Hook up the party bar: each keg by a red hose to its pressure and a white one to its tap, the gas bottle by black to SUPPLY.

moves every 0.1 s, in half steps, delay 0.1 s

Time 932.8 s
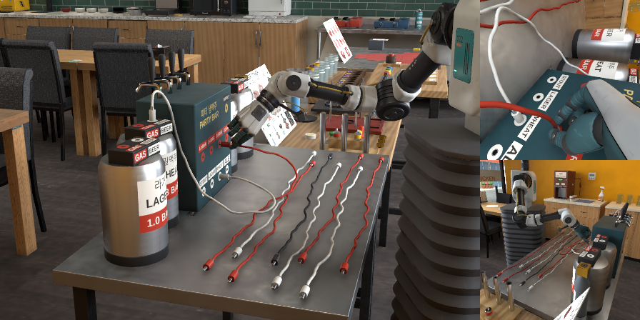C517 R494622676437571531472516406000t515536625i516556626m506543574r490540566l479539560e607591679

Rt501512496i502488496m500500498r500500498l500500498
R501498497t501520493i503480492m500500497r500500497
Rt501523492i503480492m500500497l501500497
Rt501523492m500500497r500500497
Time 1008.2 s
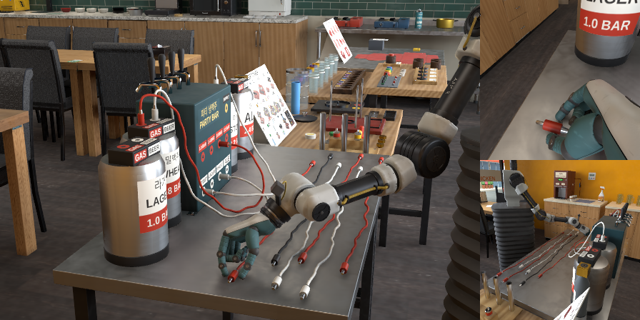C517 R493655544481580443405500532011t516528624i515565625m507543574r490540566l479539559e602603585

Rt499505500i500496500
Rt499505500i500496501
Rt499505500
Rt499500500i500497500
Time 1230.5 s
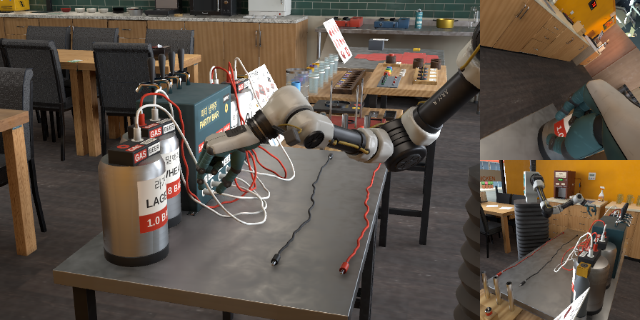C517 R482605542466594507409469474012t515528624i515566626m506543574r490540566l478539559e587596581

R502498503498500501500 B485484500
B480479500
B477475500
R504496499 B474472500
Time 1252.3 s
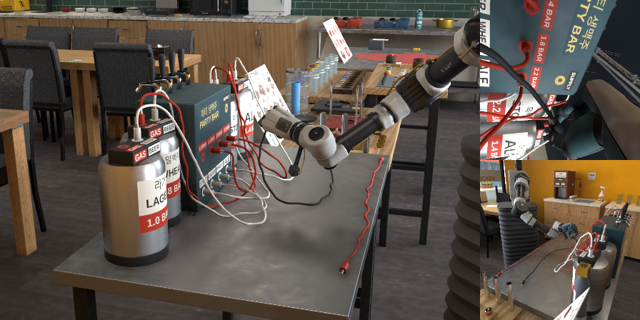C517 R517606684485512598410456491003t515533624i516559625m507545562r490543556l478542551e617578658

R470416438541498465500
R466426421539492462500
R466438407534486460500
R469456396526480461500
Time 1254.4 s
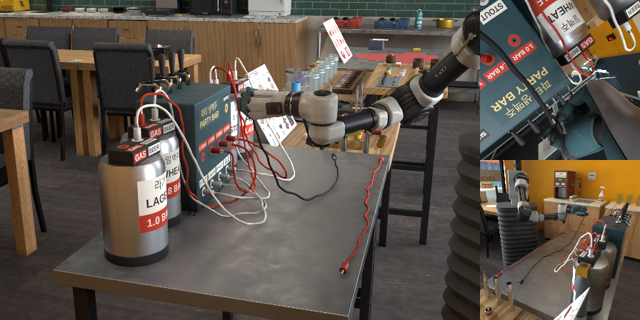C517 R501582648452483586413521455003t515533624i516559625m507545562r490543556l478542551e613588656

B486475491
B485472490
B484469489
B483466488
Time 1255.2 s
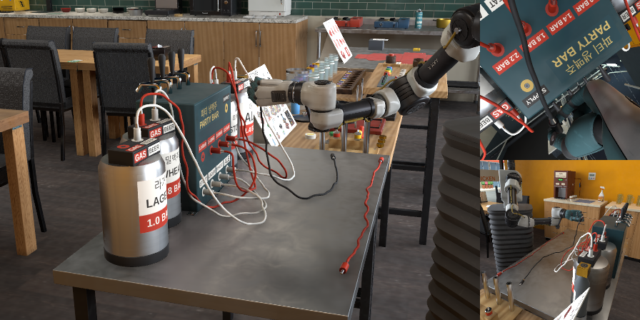C517 R510582690458483589410521462003t516533624i516559625m507545562r490543556l478542551e622588690

B479461486
B479460486
B480461487
B481463487
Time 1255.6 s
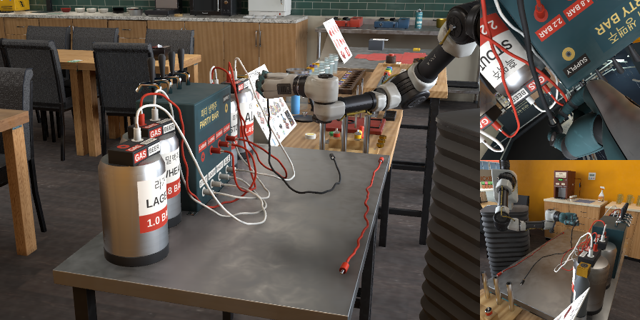C517 R517582716462483591409521465003t516533624i516559625m507545562r490543556l478542551e628588711

B482465487
B483467488
B484469489
B485472490
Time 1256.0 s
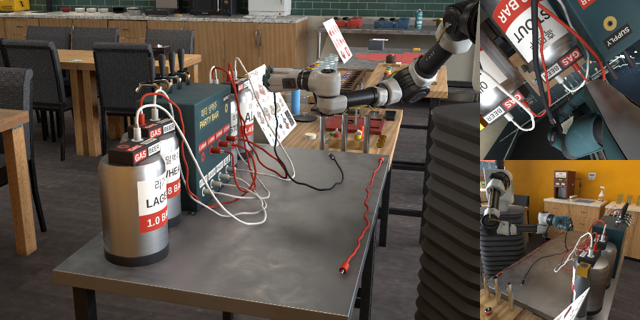C517 R523582738465483592407521469003t516533624i516559625m507545562r490543556l478542551e635588729

B487475491
B488478492
B490482494
B493486495
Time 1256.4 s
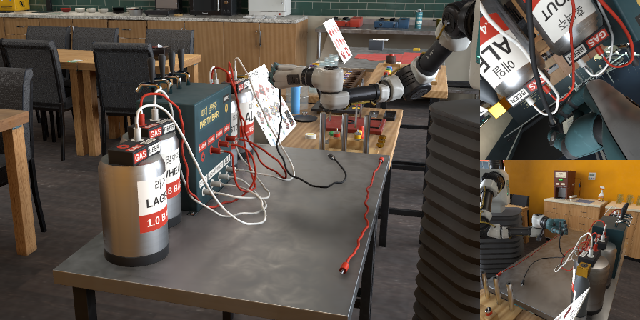C517 R528582752467483593407521471003t516533624i516559625m507545562r490543556l478542551e639588740

R499496496 B495490497
B497494498
hold
hold
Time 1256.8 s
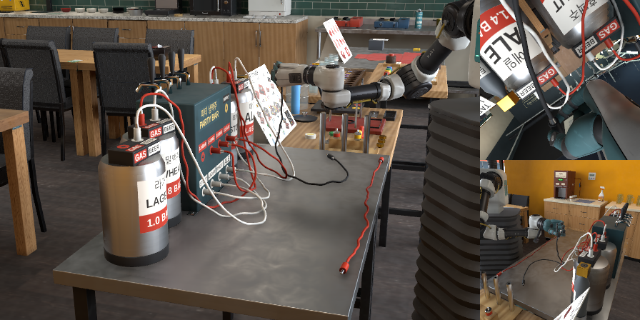C517 R530582756468483593406521472003t516533624i516559625m507545562r490543556l478542551e641588744

hold
hold
hold
hold
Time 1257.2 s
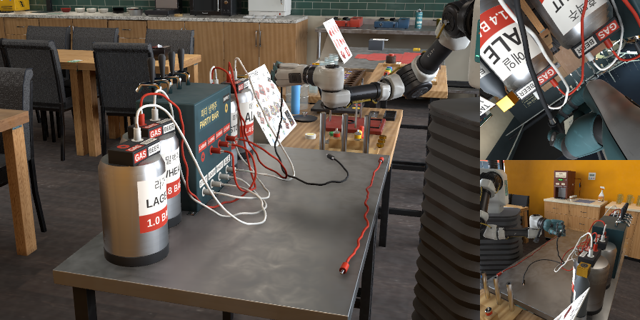C517 R529582756468483593406521472003t516533624i516559625m507545562r490543556l478542551e640588744

hold
hold
hold
R493496478498494497500
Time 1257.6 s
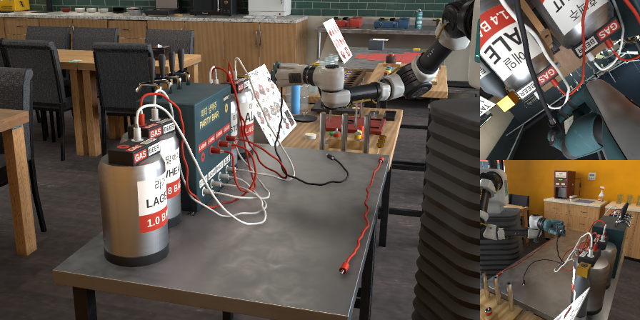C517 R529582756468483593407521472003t516533624i516559625m507545562r490543556l478542551e640588744

R484496455492488491500
R474498426487480487500
R466498403484472484500
R460496390484466484500
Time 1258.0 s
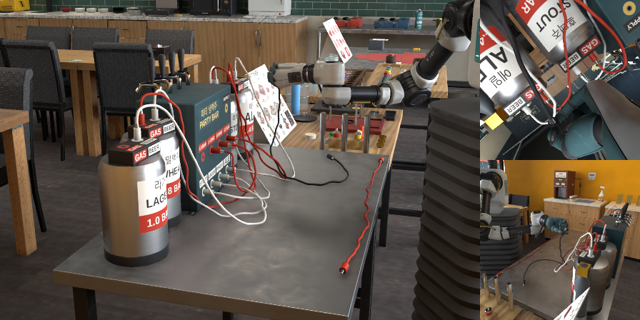C517 R524583742454494589414526457003t516533624i516559625m507545562r490543556l478542551e637597734

R457496386486464486500
R460502387487462487500
R460506387488460486500
R458508391488462486500
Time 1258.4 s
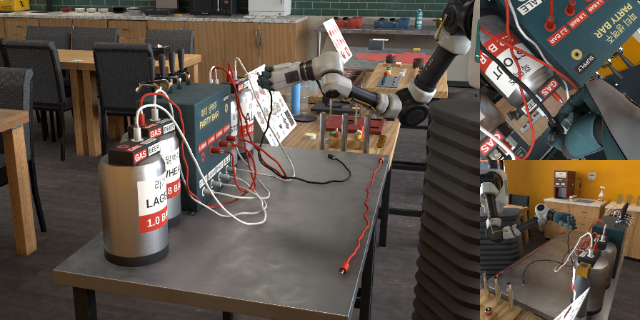C517 R514584717432508573431529433003t516533624i516559625m507545562r490543556l478542551e630606714

R456512392484462484500
R457518396479466476500
R457520404474472469500
R462518419470478462500
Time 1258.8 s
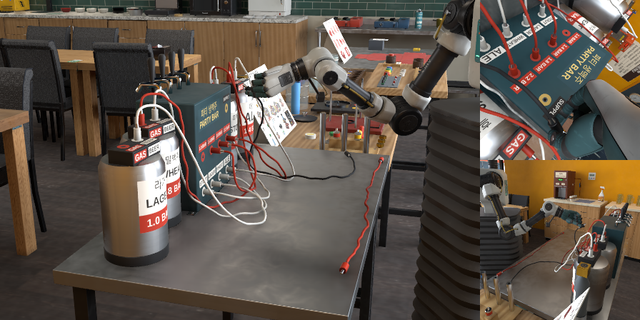C517 R504589694420530552454527415003t516533624i516559625m507545562r490543556l478542551e618607698

R470516438468484456500
R478510460469492454500
R484506472472498454500
R490500485473504456500
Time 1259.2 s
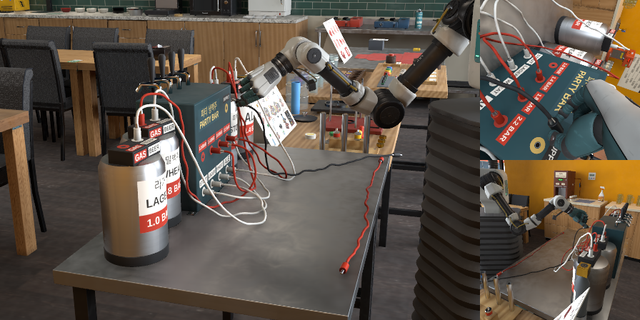C517 R498593684432564536468519407003t516533624i516559625m507545562r490543556l478542551e602597693

R496494493478506460500
R498492501484506470500
R501492502489504481500
hold
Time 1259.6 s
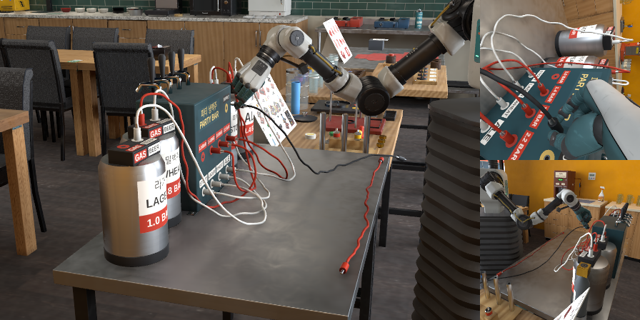C517 R498594683451582529468514406003t516533624i516559625m507545562r490543556l478542551e594589693

R502496499499500498500
R503498498
hold
hold
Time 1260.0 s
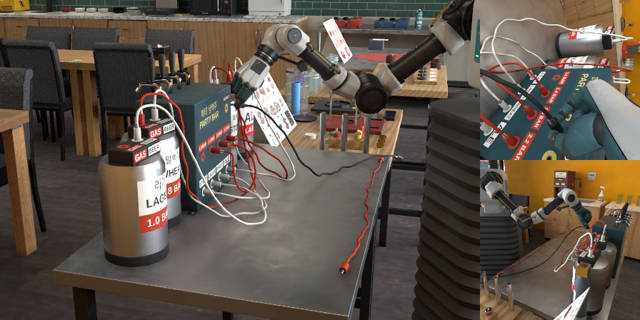C517 R498594683452583528469514406003t516533624i516559625m507545562r490543556l478542551e594589694

hold
hold
hold
hold
R505502511
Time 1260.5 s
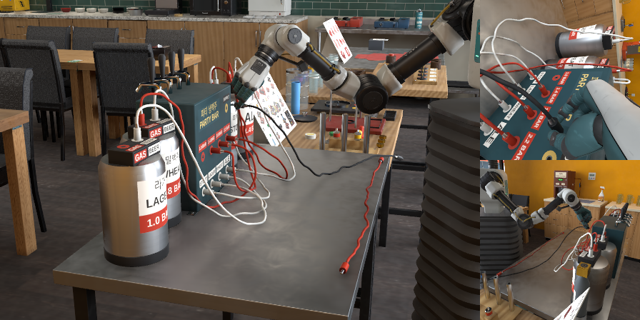C517 R498594683452583528469514406003t516533624i516559625m507545562r490543556l478542551e594589694

R505508525
R505514535499498498500
R503514537
R498510530
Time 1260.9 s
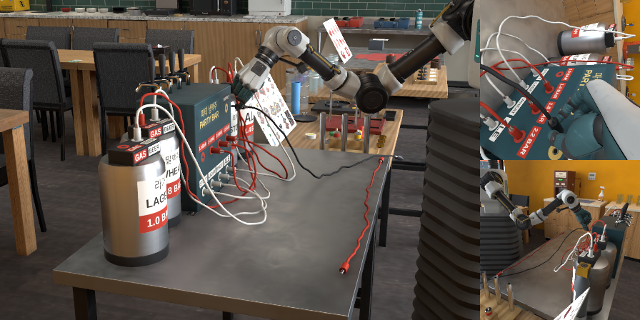C517 R498597689452583528469514406003t516533624i516559625m507545562r490543556l478542551e595589701

R493504519
R490498509
R491496504
R491498501
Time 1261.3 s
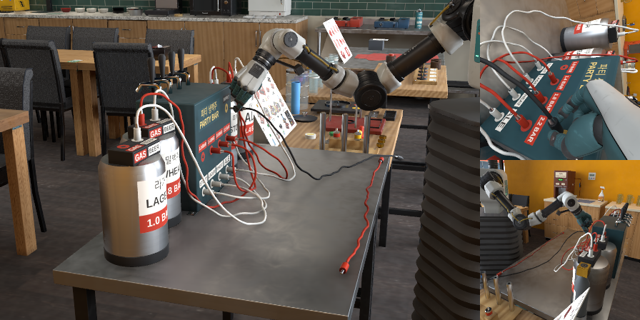C517 R496598693452583528469514406003t516533624i516559625m507545562r490543556l478542551e594587702

R491496501
R494496502
R497494499
hold
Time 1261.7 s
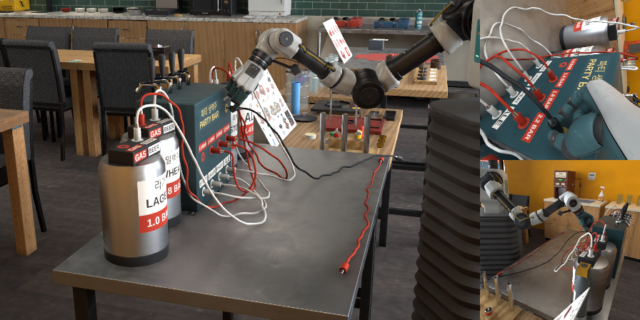C517 R494598693452583527470514406003t516533624i516559625m507545562r490543556l478542551e593586701

R500496500
hold
hold
hold
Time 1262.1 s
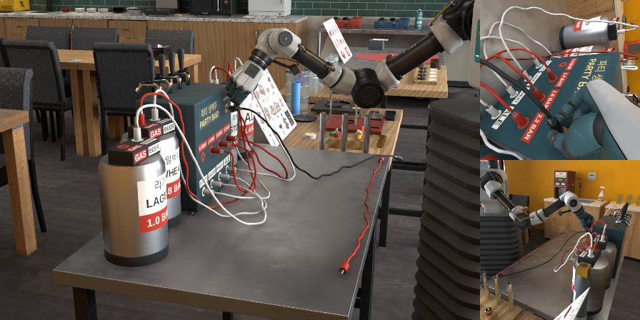C517 R494598693452583528470514406003t516533624i516559625m507545562r490543556l478542551e593586701

R498496501500498500500t502517494
R497496502500496500500i503484494
R495494503t502518494
R492494503500498500500
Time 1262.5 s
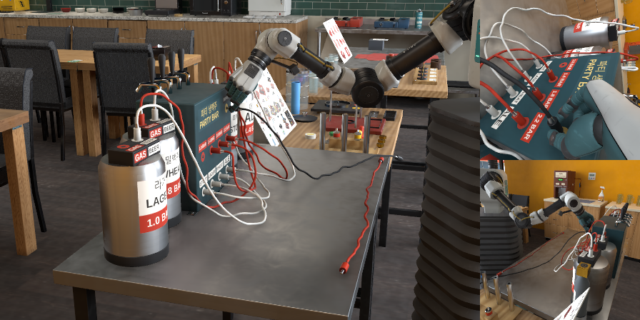C517 R494598694452584527471514405003t517534624i516559625m507545562r490543556l478542551e592585701

R491496504500496500500
R491496504
Rt498516494i502483494
R495496503501500502500
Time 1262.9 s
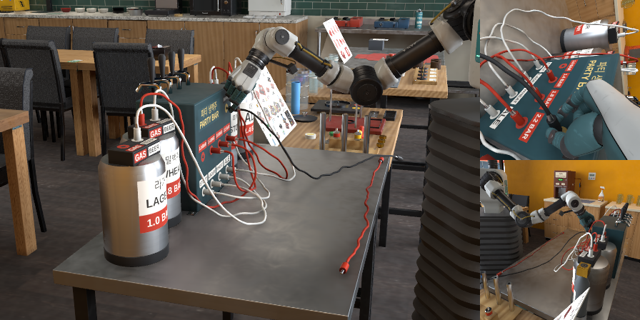C517 R492598694452584525473514405002t520535624i517560625m507545562r490543556l478542551e591584701

R501496502501502502500
R504498499501506502500t497516494i502481493
hold
R503496498
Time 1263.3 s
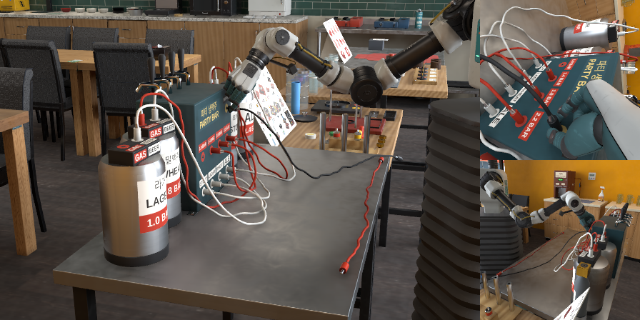C517 R493598694452583527471514405002t517535623i516560626m507545562r490543556l478542551e592585701

hold
hold
hold
Rt499512496i502485495
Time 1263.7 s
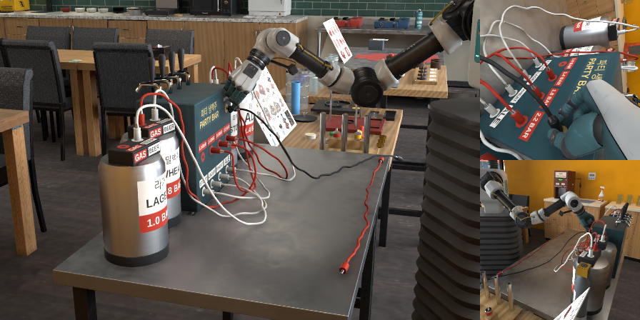C517 R493598694452583527471514405002t517535623i516560626m507545562r490543556l478542551e592585701

Rt500504499i501495499
Rt500499500i500501500
Rt500497500i500503500
hold
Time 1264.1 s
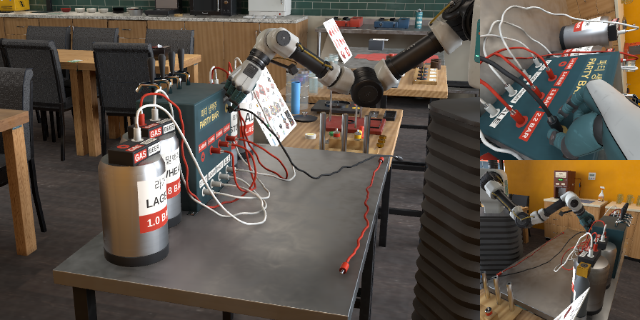C517 R493598694452583527471514405005t517533624i516562626m507545562r490543556l478542551e592585701

hold
R506496498501500502500t500501500i500501500m500500501
R517498493504498509500t500501500
R529500490506496520500t499499500m500500502r500498503l500499501
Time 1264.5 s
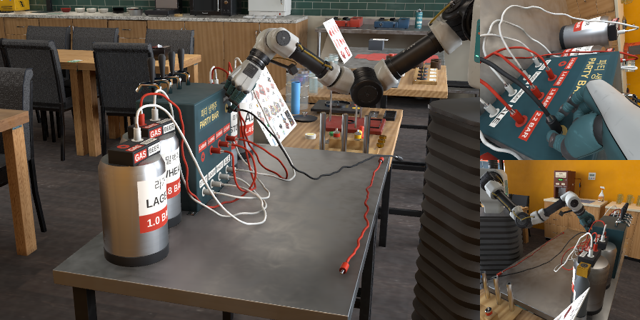C517 R493598694450582527471514405007t517532624i516564626m507545563r490543556l478542551e594587702

R534500489508496523500i499500500m500497504r500498506l500498505
R532500490507498522500m500497504
R519498492504498514500t499499501m500500507r500499504l500499503
R507498496t499499501m500501506r500500504l500500502
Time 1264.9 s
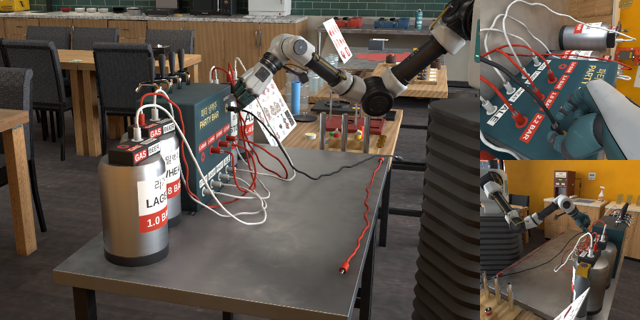C517 R499599692438572530471514405007t516531624i515564626m507542567r490541562l478540555e603595705

Rr500500502
Rr500500502l501500502
Rm499500502r500500502
Rl500500502
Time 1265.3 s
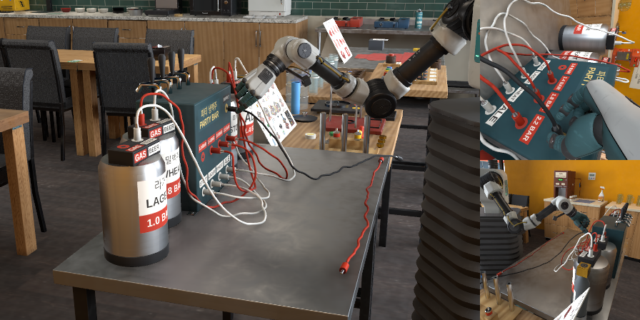C517 R499599692437572530471515405008t515530625i515564626m507543572r490540565l479540557e603595705

R506496498l500500502
R507496500m500501501
hold
Rl501499501
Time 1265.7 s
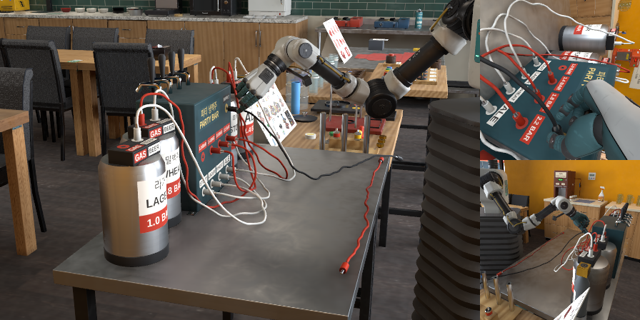C517 R499599692437572530471515405009t515530625i515564626m506544574r490540566l479539560e604595706

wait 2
R499500496
R496502493t500506500i501493500
hold
Rt500506500i501493500
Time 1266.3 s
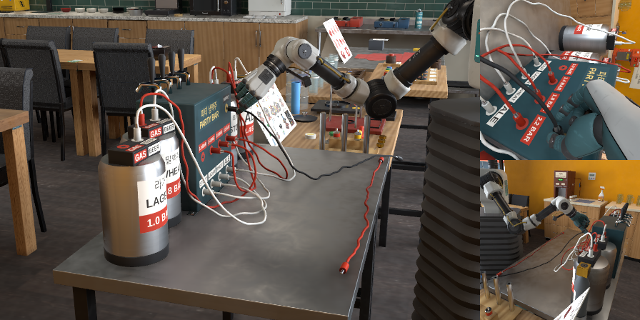C517 R498599691437572530471515405005t515533625i516561626m506544574r490540566l479539560e603595704

R503496498t500505500i501493500
Rt500500499i501493499
Rt500506498i501493497m500500499r500500499l500500499
Rt501514496i502486495m500500497r500500497l500500498
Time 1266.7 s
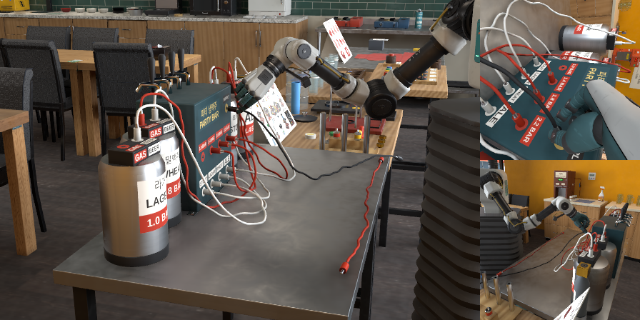C517 R498599691437572530471515405000t515534625i516555626m506544574r490540566l479539560e603595704

Rt502520494i503483493l500500497
Ri503482493m500500497r500500497l501500497
R501494502m500500497r500500497
R502490503t501519493i502481492m500500497r500500497l501501497
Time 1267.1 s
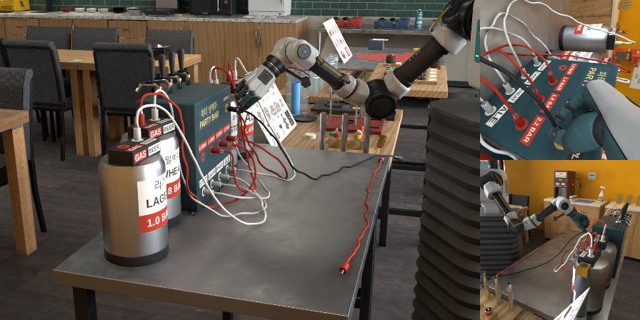C517 R498599691437572530471515405000t516537625i517554626m506544571r490540563l479539557e603595705

Rm500500497r500500497
R498492501m500500497r500500497l500500498
R494496502m500500497r500501497l500500498
R489496505
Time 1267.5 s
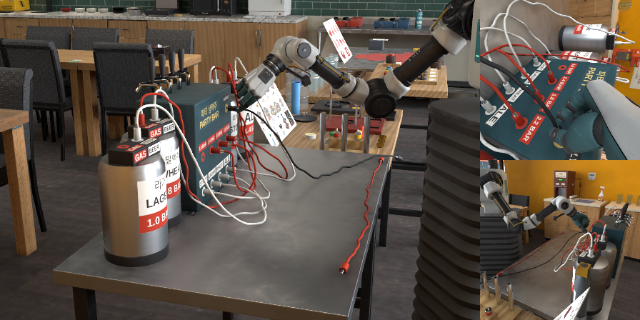C517 R498599692437572530471515405000t515537625i516554626m506544567r491540559l479539554e603595705

R486494507m500500497l500501498
R484494508r499501498
R481496511
R479496512m500501499r499501499l500501499
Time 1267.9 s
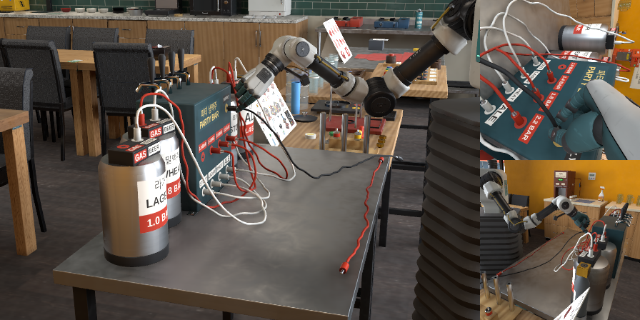C517 R498599692438572530472514405000t517537625i516554626m506544564r490541557l479540552e602594705

hold
hold
hold
hold
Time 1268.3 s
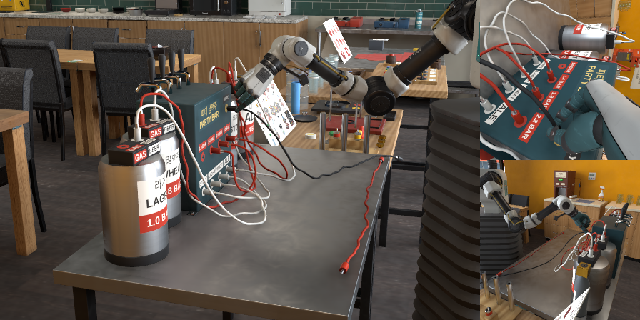C517 R497599693438573529472514405000t518537625i517554626m506545563r490542556l478541551e601593705

hold
hold
R478494507
R477494508
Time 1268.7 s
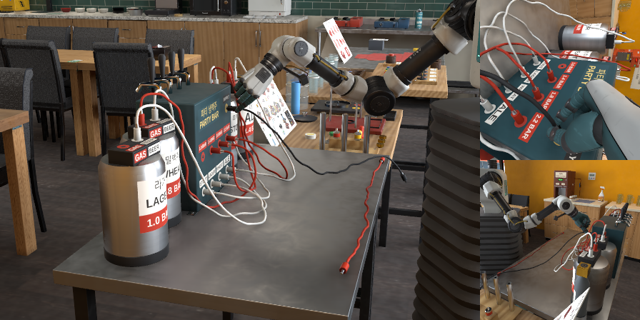C517 R497599693438573529472514405000t518537625i517554626m506545563r490542556l478541551e601593705

R475494510
R480496509
hold
hold
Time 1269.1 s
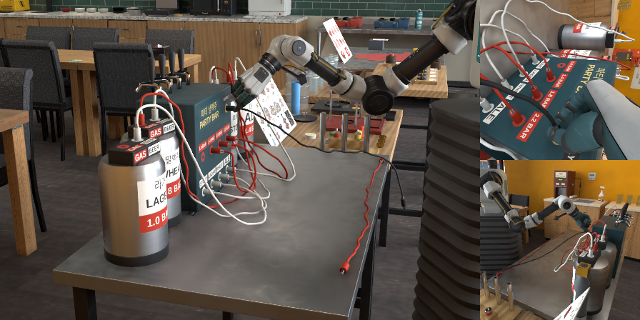C517 R496598693438573529472514405000t519537625i517554626m506545563r490542556l478541551e600592704

hold
hold
hold
hold
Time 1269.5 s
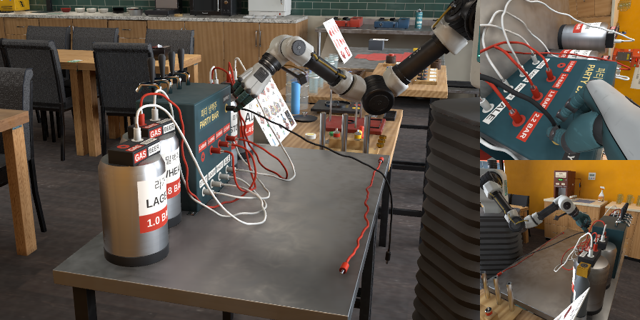C517 R496598693438573529472514405000t519537625i517554626m506545563r490542556l478541551e600592704

hold
hold
hold
hold
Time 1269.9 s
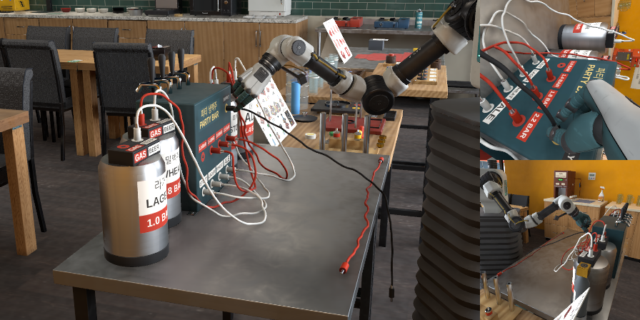C517 R496598693438573529472514405000t519537625i517554626m506545563r490542556l478541551e600592704

hold
hold
hold
hold
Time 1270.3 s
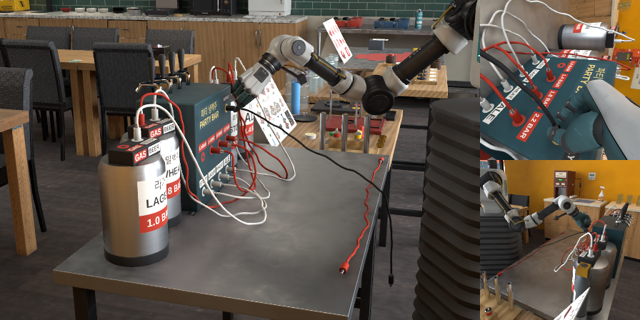C517 R496598693438573529472514405000t519537625i517554626m506545563r490542556l478541551e600592704

hold
hold
hold
hold
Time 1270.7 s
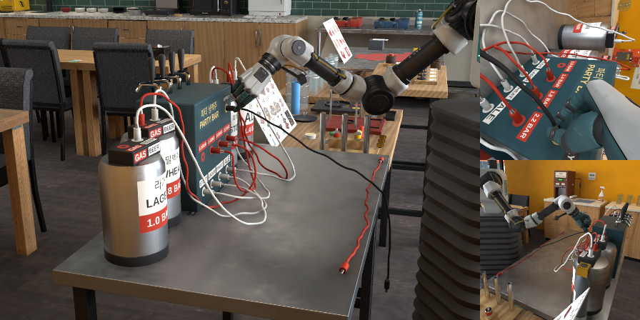C517 R496598693438573529472514405000t519537625i517554626m506545563r490542556l478541551e600592704

hold
hold
hold
hold
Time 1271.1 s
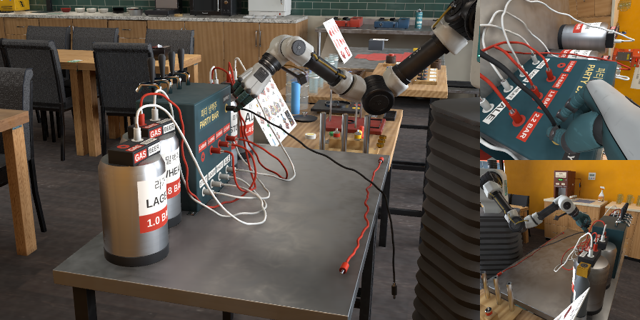C517 R496598693438573529472514405000t519537625i517554626m506545563r490542556l478541551e600592704

hold
hold
hold
hold
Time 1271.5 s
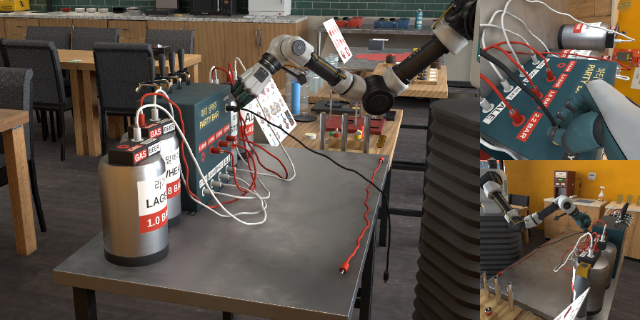C517 R496598693438573529472514405000t519537625i517554626m506545563r490542556l478541551e600592704

hold
hold
hold
hold
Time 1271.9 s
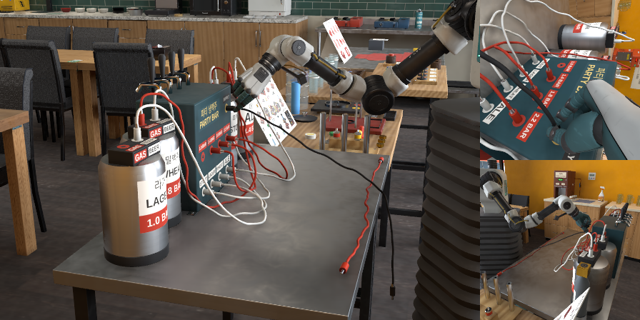C517 R496598693438573529472514405000t519537625i517554626m506545563r490542556l478541551e600592704

hold
hold
hold
hold
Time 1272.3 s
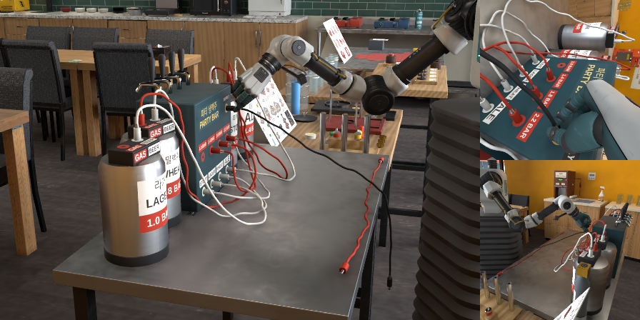C517 R496598693438573529472514405000t519537625i517554626m506545563r490542556l478541551e600592704

hold
hold
hold
hold
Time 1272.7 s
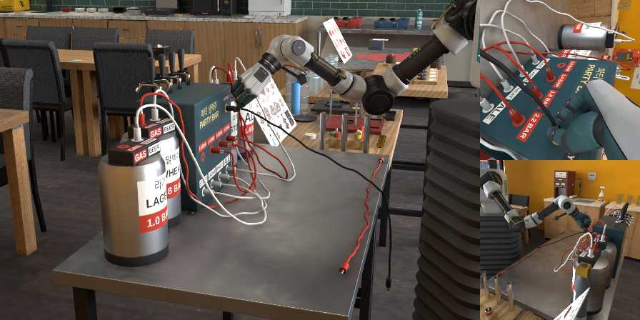C517 R496598693438573529472514405000t519537625i517554626m506545563r490542556l478541551e600592704

hold
hold
hold
hold
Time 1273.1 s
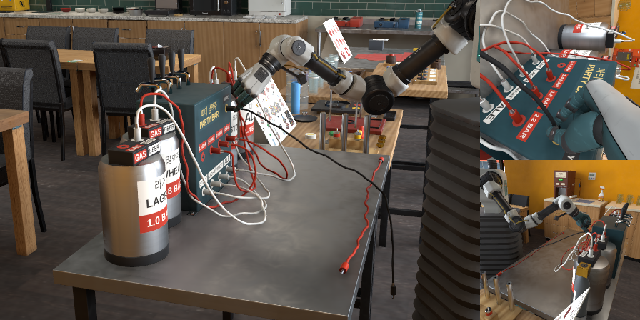C517 R496598693438573529472514405000t519537625i517554626m506545563r490542556l478541551e600592704

hold
hold
hold
hold
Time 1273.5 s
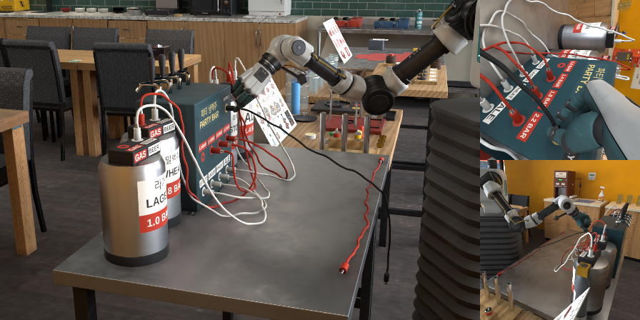C517 R496598693438573529472514405000t519537625i517554626m506545563r490542556l478541551e600592704

hold
hold
hold
hold
